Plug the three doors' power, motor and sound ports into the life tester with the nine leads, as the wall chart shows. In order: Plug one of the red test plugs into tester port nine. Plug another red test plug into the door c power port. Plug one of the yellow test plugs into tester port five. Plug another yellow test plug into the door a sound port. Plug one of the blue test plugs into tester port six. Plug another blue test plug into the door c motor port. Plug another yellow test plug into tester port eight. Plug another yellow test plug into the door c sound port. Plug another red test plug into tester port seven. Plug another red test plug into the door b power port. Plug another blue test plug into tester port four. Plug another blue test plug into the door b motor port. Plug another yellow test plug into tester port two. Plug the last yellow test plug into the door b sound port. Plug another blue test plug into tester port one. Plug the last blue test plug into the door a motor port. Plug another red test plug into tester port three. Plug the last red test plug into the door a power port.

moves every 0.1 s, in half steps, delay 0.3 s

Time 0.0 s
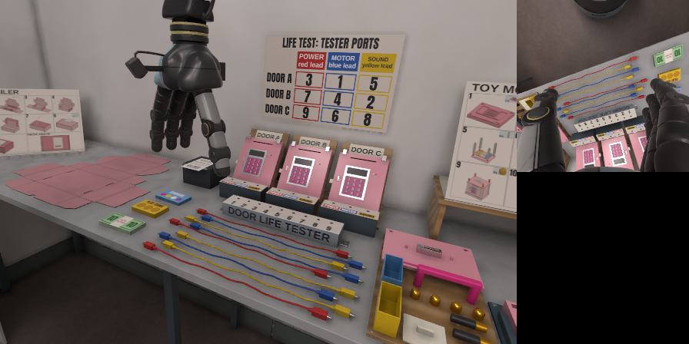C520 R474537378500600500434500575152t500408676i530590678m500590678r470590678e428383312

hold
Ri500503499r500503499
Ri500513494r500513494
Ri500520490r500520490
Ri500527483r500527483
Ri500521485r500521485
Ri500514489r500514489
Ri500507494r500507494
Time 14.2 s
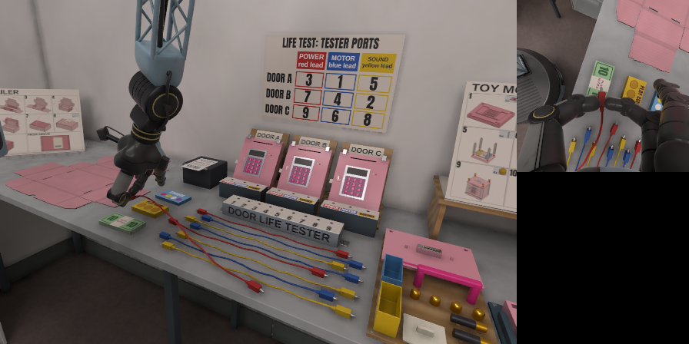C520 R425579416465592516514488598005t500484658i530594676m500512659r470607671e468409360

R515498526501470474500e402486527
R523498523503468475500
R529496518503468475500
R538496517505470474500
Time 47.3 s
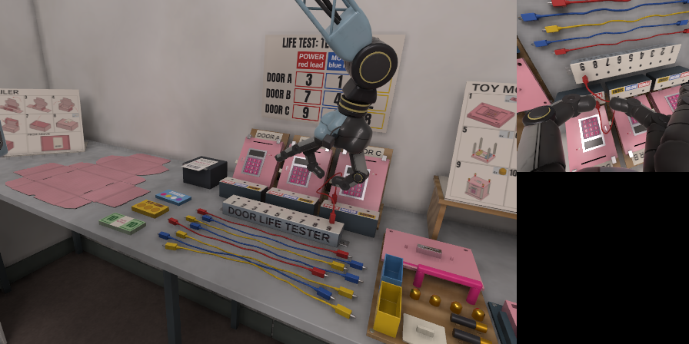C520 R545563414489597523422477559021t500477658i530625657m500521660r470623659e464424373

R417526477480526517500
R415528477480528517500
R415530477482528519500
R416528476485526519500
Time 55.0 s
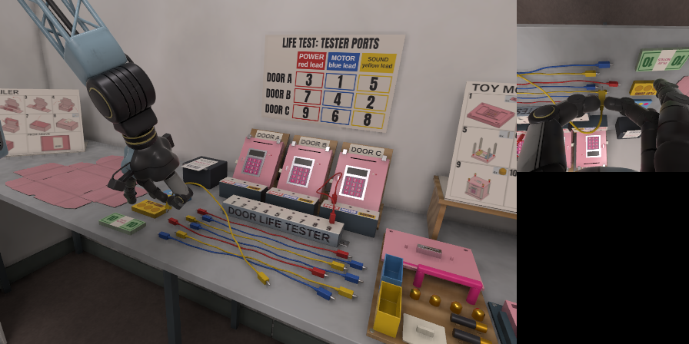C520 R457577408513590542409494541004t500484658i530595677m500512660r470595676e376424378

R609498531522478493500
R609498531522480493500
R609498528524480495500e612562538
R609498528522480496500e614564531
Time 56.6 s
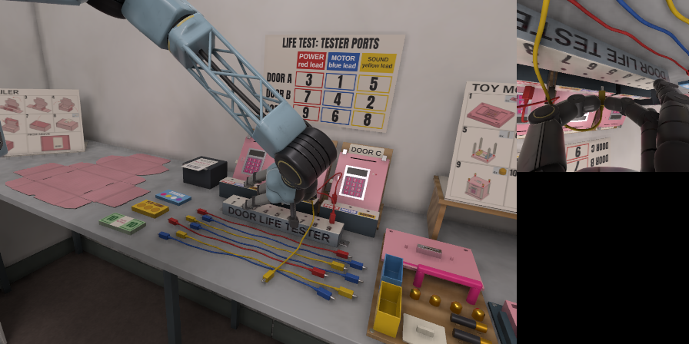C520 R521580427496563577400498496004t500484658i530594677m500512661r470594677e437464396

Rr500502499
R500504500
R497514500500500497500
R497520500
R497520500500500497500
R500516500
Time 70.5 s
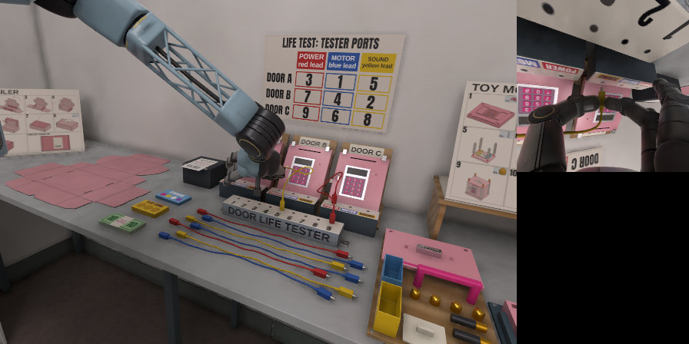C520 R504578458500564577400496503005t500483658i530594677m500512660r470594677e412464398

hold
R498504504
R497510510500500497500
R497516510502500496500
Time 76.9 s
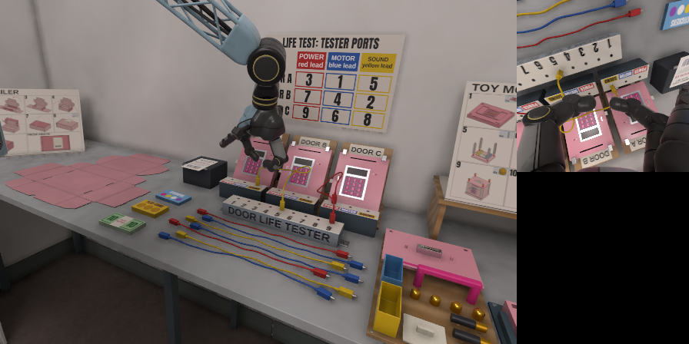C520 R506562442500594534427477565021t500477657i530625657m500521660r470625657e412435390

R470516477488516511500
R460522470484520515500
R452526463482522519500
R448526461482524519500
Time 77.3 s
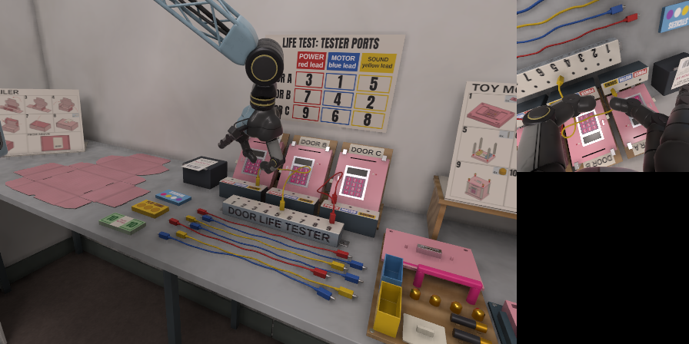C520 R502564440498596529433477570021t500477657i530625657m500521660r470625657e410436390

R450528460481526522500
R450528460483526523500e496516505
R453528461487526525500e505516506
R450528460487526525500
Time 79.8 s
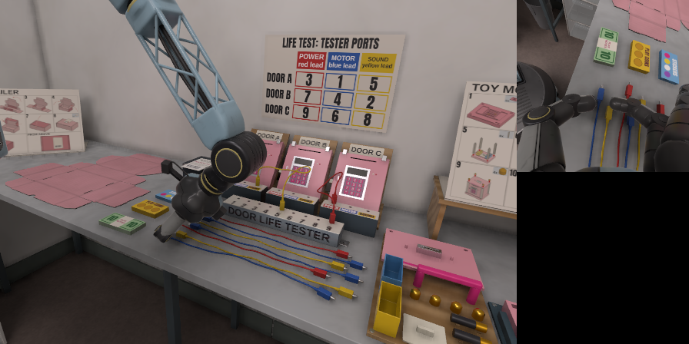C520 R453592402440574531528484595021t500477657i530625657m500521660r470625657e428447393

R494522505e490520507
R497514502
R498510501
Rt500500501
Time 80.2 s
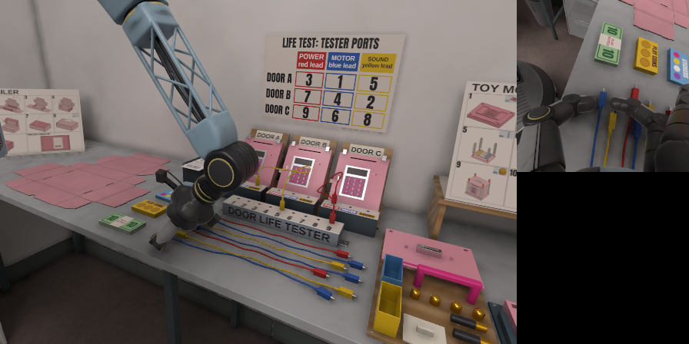C520 R450598403440575530527483595021t500477657i530625657m500521660r470625657e425451395

hold
hold
R502504499t500502501m500497500
R503504500501500502500t500504501m500495500
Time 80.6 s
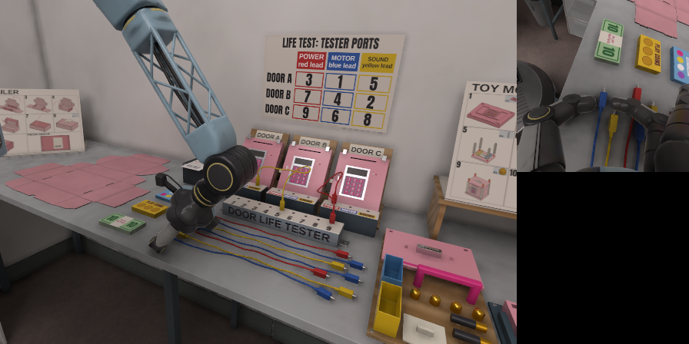C520 R450599403441575530527484595020t500478657i530625657m500521660r470625657e425452395

R503504500m500495500
Rt500503501m500495500
Rt500503501m500495500
Rt500503501m500495500
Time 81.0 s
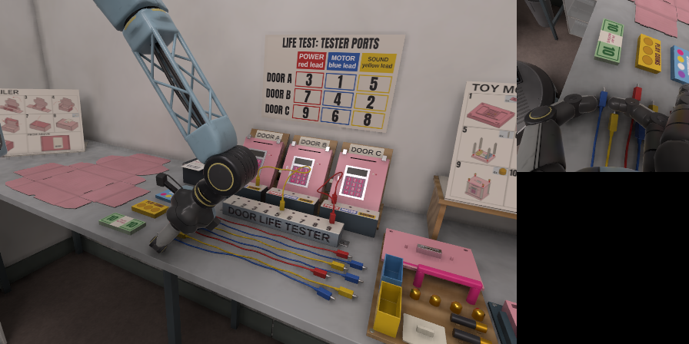C520 R450599403440574530527484595013t500481657i530625657m500517660r470625657e426452395

Rt500500499m500496498
R500502500t500505496i500496504m500488492r500494505
R499490498t500511493i500493506m500480486r500493506
R499474496t500513493i500493506m500478485r500492506
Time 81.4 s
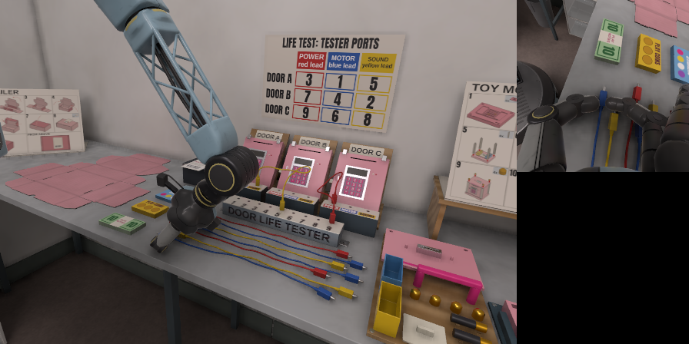C520 R450599403440574530527484595008t500482657i530625657m500514661r470625657e426452395

R498464494t500513494i500492506m500480488r500492506
R500466493t500510496i500492506m500485492r500492506
R500480497t500506498i500492506m500490495r500492505
Ri500492505r500492505
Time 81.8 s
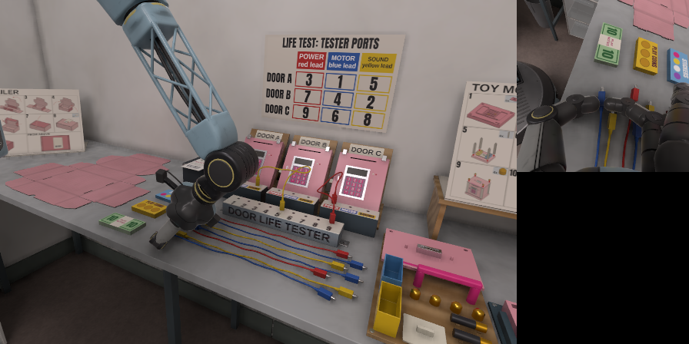C520 R450595402440574530527484595005t500483656i530617664m500512659r470616664e426448394

Ri500492505r500492505
Ri500494504r500492505
R498498497500498500500t500507497i500494504m500488494r500492505
R485492494500496497500i500496502r500492504e477494500
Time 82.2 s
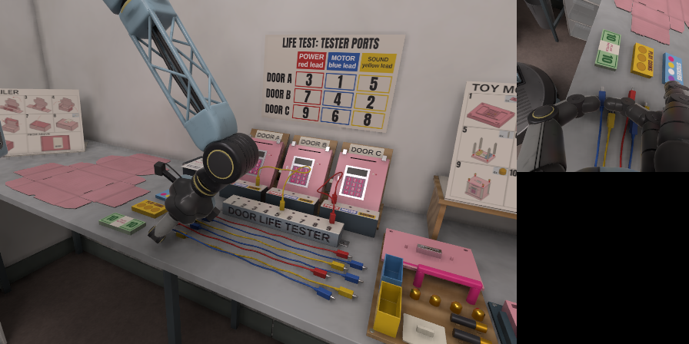C520 R450592402440574530527484595005t500483657i530606671m500512660r470606670e426446393

R470486490497492492500i500499500
R447474483495484484500
R430466478494476479500t500507496i500498501m500487493r500498501e386444479
R425462474493474475500i500496502e373440468
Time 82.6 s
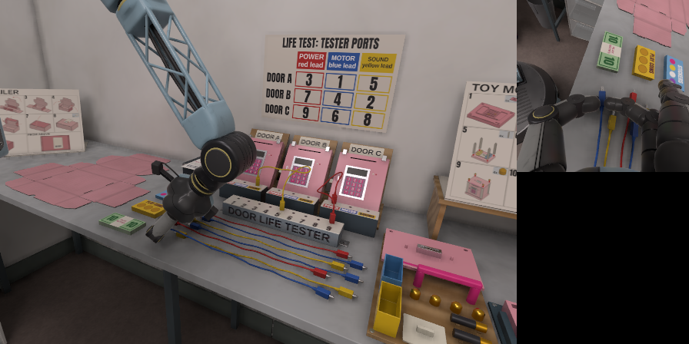C520 R447591401441576528524484596005t500484657i530601674m500512660r470597675e421444393

R428464474495472474500t500509495m500485491e371442460
R437468477495470474500t500511494m500483490e377448453
R444476480497470472500t500512493i500498501m500480488e384458450
R455484484498472471500t500513492m500478486e404458450
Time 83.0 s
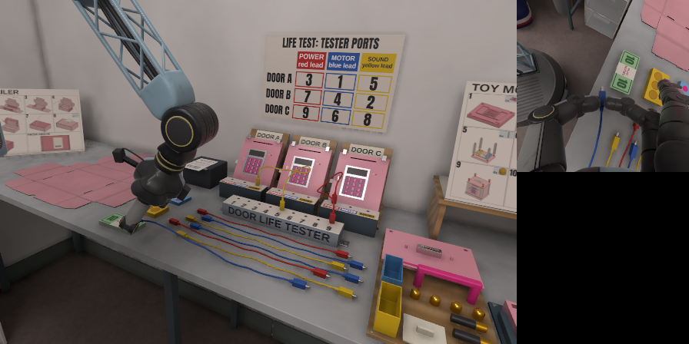C520 R432583396451586515503485599005t500484657i530599675m500512660r470595676e396431387

R465490487501472472500t500515491m500476484e440446450
R477492490502470473500i500499500e477436453
R486494491504470472500t500516491m500475484e495436456
R494494495507472472500i500499500e505442461
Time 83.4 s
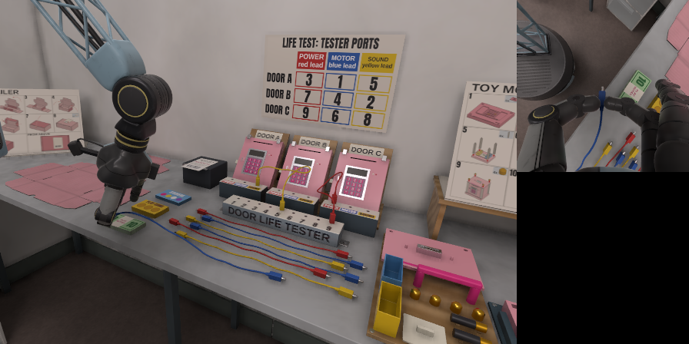C520 R423580392468594506480487597005t500484657i530597676m500512660r470595676e377421377

R500494497507472472500i500498501m500475483e517448467
R513496500508472474500e529452473
R521494504511470474500e540458480
R529494508512472476500e538468487
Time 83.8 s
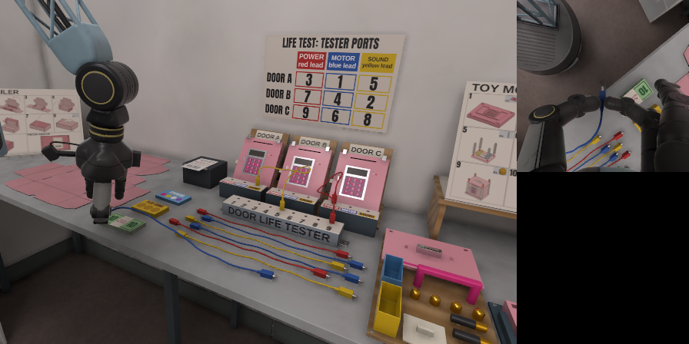C520 R421579391486599504457490590004t500484658i530596676m500512661r470595676e378409369

R536496508513472478500
R542498509514474479500
R546498511513476480500t500514491m500477485r500499500
R554498515514476482500t500515490m500475483
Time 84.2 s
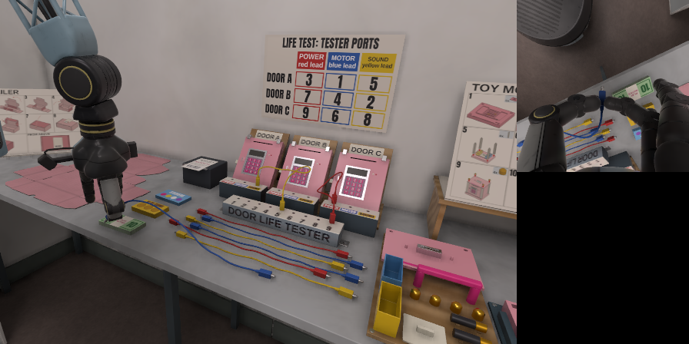C520 R428578393501599511437492577004t500484658i530594677m500512661r470595676e385402366

R563498517518474481500t500514491i500499500m500477485e436556518
R574498522521472481500t500515490m500475483e451566527
R587496525521472481500e476568538
R596496527522472483500i500501500e505566546
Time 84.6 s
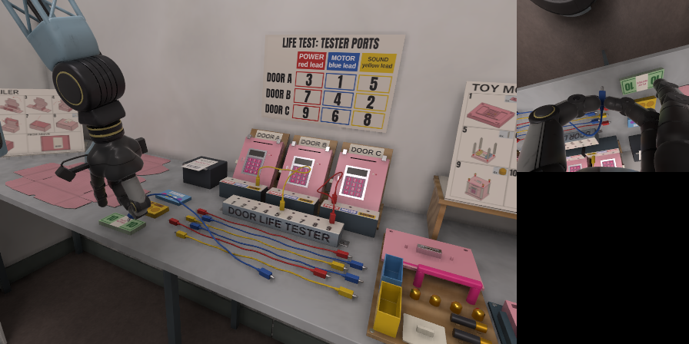C520 R439578396511597523423494563004t500484658i530594677m500512661r470594676e375410369

R602496528524472485500
R605498529524474485500
R605498533523474487500
R605498533523476490500e571578557
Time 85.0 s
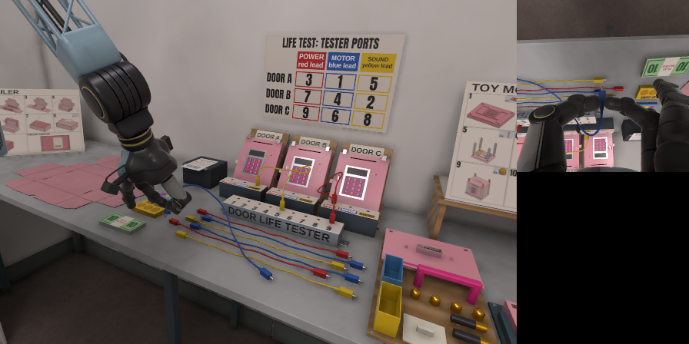C520 R459577401515591539411496545004t500484658i530595677m500512661r470594676e376423378

R609498531521476491500e583574553
R607498532520478493500e597566545
R607498532521480494500e609560538
R609498531521480494500e613556530
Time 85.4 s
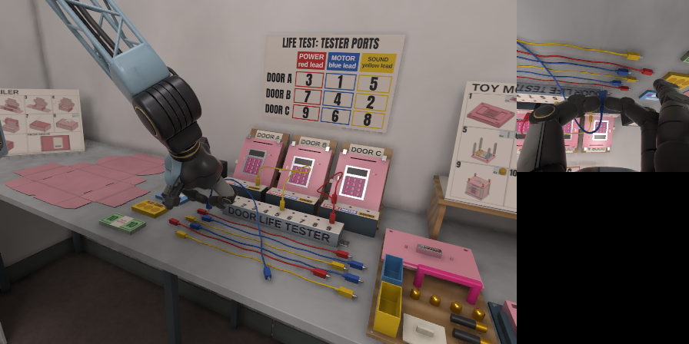C520 R481576408513583554404498527004t500484658i530594677m500512661r470594676e390439389

R607498529519480495500e617552522
R606498530519480498500e621550514
R607498532519480498500e620548507
R602502528516484498500e613550500
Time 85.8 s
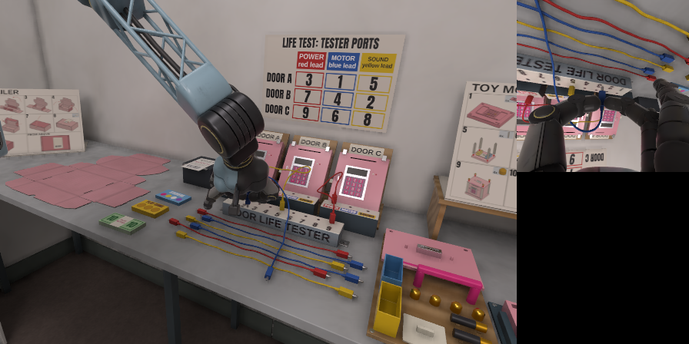C520 R504576415508575566401500512004t500484658i530594677m500512661r470594676e413450395

R585512523514486499500
R560520517510490500500
R534522509507494500500
R514516505
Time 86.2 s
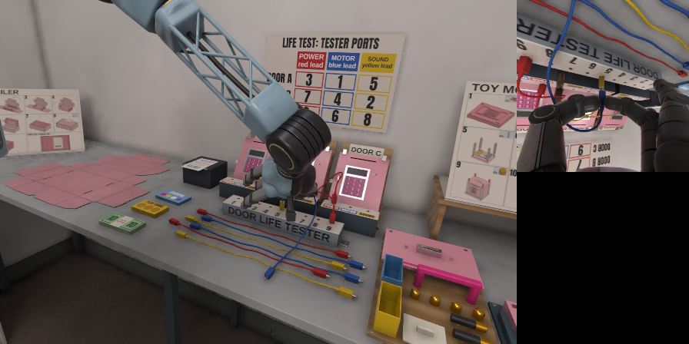C520 R524577421499567574400500499004t500484658i530594677m500512661r470594676e437460395

Rt500515491
R500502500t500512494i500498500m500480488r500498501
Rt500508496i500497501m500485492r500497502
Rm500486492r500498501
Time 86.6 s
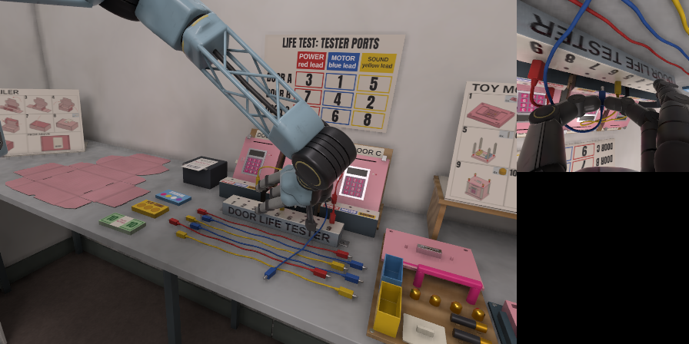C520 R529580423497565576400501496004t500484658i530594677m500512661r470594676e443465395

R500500500i500501500r500501500
Rr500502499
R498504501503500500500
R497512500506500501500
R497520500508500501500
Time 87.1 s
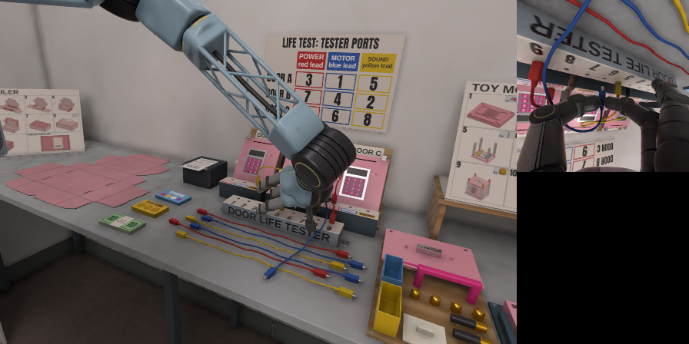C520 R529581423497565576400501496004t500484658i530593677m500512661r470592677e443465395

R497520500
R499518498504502502500
R499514498i500501499r500501500
R499512498500500500500
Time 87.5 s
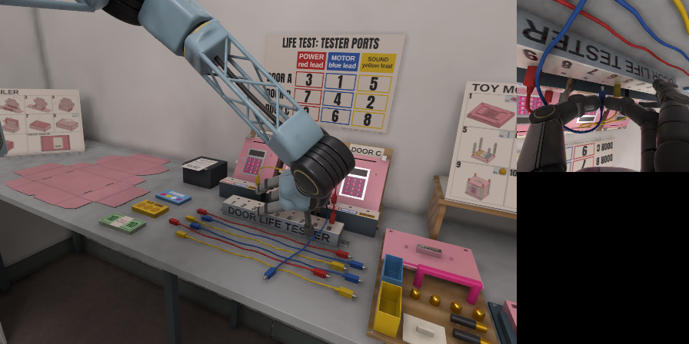C520 R529584423497561579400500496004t500484658i530594677m500512661r470594677e445468395

Rt500510494m500484490
Rt500511494m500481489
Rt500513493m500479487
Rt500514492m500477485
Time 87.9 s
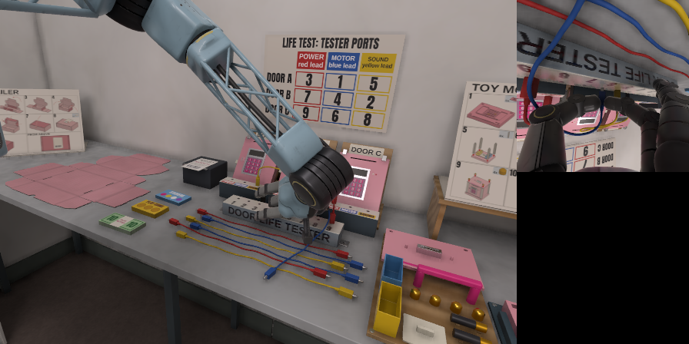C520 R528586423497560580400500497004t500484658i530594676m500512661r470595677e446469395

R501506502500494500500t500516490m500474482
R502512503500480500500e519532498
R502516503500470500500
R502518503500466500500
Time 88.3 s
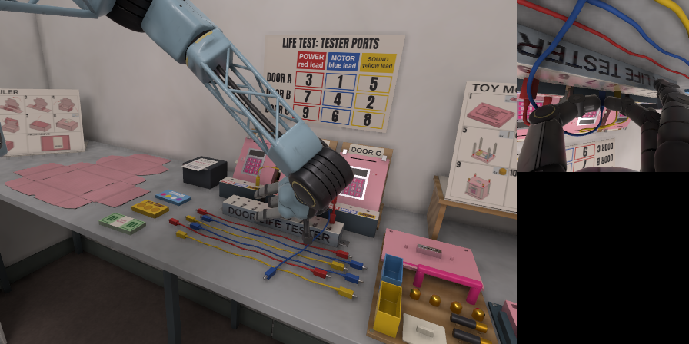C520 R529586423496560580400500495004t500484658i530594676m500512661r470595677e447469395

R502516503
R498512501500504500500
R496512501498524501500
R494514502498532501500
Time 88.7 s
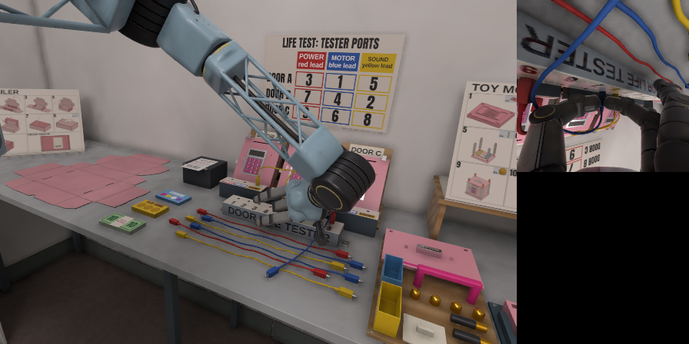C520 R529587423481560577403500476004t500484658i530594676m500512661r470595677e453476393

R496514501500528500500
R496514501
R497512500
R497508500
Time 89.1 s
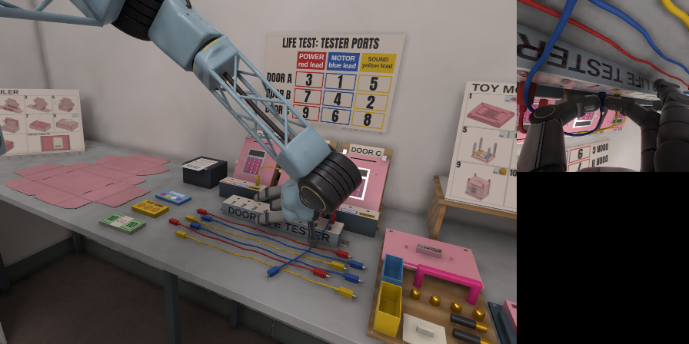C520 R529588423496560580400500494004t500484658i530594676m500512661r470595677e447471395

hold
R499506498498502501500
hold
hold
hold
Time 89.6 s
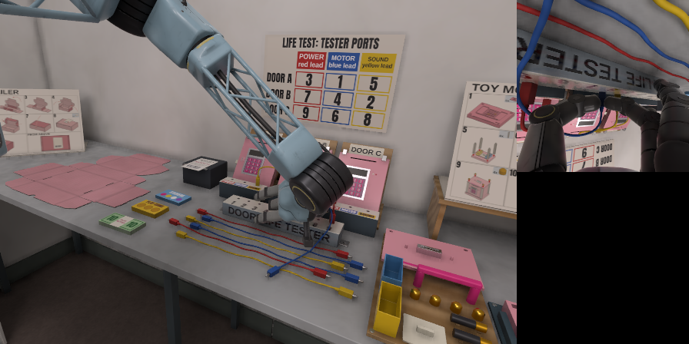C520 R529588423497560580400501496004t500484658i530594676m500512661r470595677e447471395

R500502500
R500496500
hold
hold
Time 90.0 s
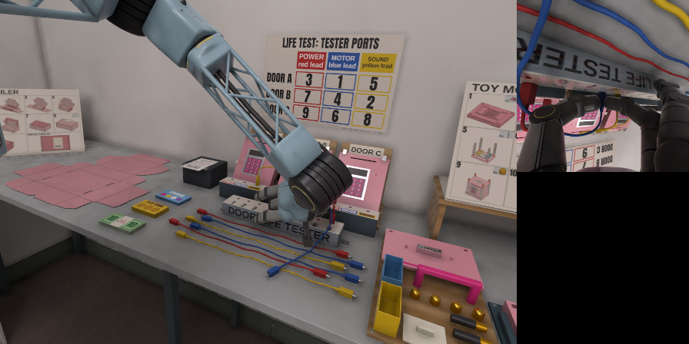C520 R529588423497560580400500496004t500484658i530594676m500512661r470595677e447470395

Rt500509495m500486492
R500498500t500500499m500499500
Rt500499500m500501500
R500500500t500499500
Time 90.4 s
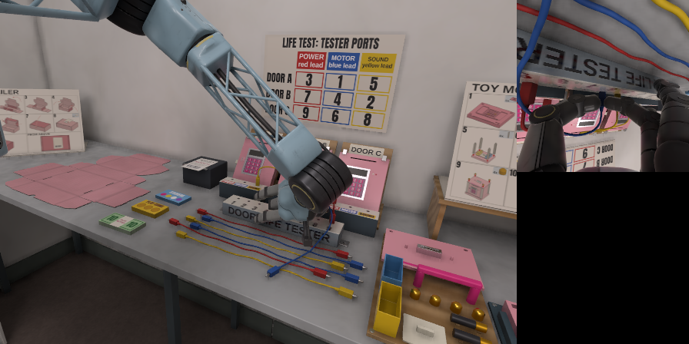C520 R529587423497560580400500497004t500484658i530594676m500512661r470595677e446470395

Rt500498500m500501500
Rm500501500
R499496496t500494500i500502499m500506499r500502499
R500490487t500493500i500515492m500510499r500516491
R501480474498500501500t500495500i500517491m500508499r500521488e497490500
R501472464496502501500t500498500i500516490m500503500r500520487
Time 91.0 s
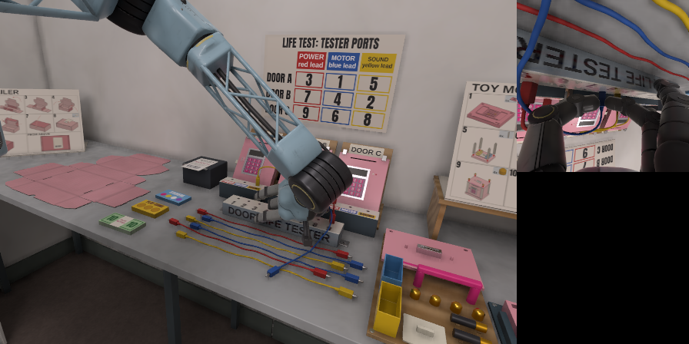C520 R529587423497560580400500497008t500482658i530595676m500514661r470595677e446470395

R498474461490504500500i500515490r500513490
R495482461481508502500i500513491m500499500r500509492
R492494466472512503500i500509493r500507494
R491502474468514504500
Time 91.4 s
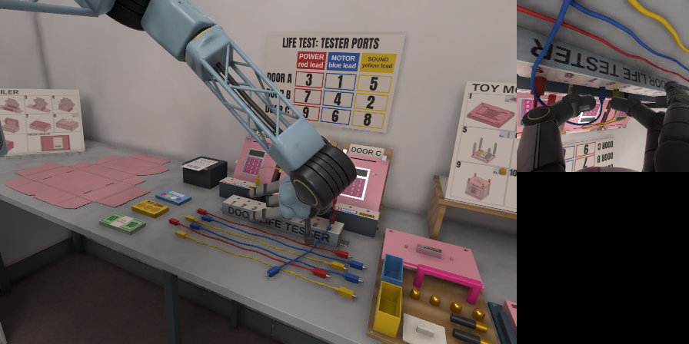C520 R529583418498562579400500497021t500477658i530611668m500522660r470614666e446467395

R492506476465516504500i500503497e440482508
R490506477464516505500i500502498e442486506
R489506476463516508500i500502498e446490505
R492506476463516508500i500503497e457490503
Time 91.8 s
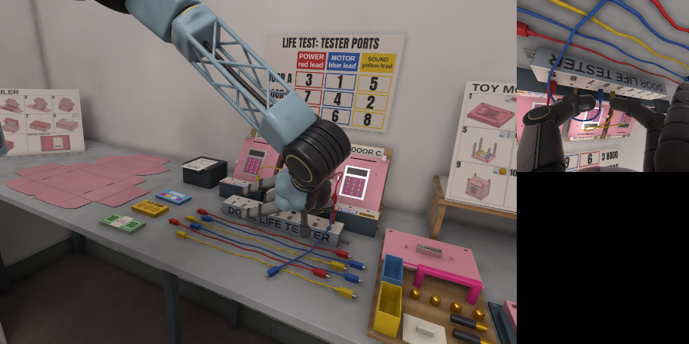C520 R527582410503576565400498507021t500477658i530623659m500521660r470624657e435460396

R493508475463516508500e464494502
R492506476464516509500e470500503
R492506476464516512500e480506503
R492508476464514512500e485516504
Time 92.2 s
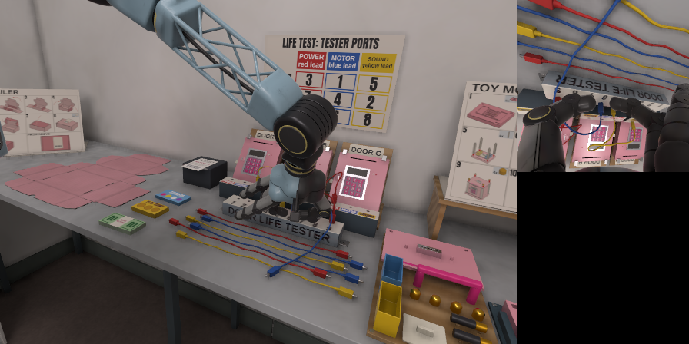C520 R525583405505590543402496519021t500477658i530622659m500521660r470624657e426458397

R495510476465514514500e489526506
R493510478465514514500
R495508476465514517500
R493508475466514518500
